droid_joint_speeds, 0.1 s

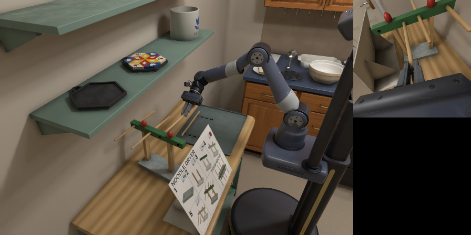R joints 0 44 74 -121 -68 -109, 600 178 1106, 11 80 -59, 99 -14 0, 10. Torso joints 582. Base. Camera 142 1182 1865, 37 -73 -58, -90 -44 -2

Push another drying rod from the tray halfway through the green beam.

[-0.08, 0.02, -0.02, 0.02, 0.06, 0.04, 1.00, 0.000, 0.000, 0.000, 0.00]
